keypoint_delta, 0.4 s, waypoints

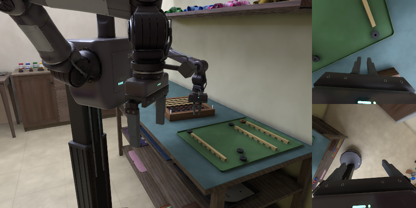R -16 219 445, 0 100 0, -44 0 -90, 110. L 249 502 1244, 0 100 0, -99 0 11, 18. Base. Camera 608, 0 34 94, 100 0 0

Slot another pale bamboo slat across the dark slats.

R500500500 L495501358502501481497501518 B500500500
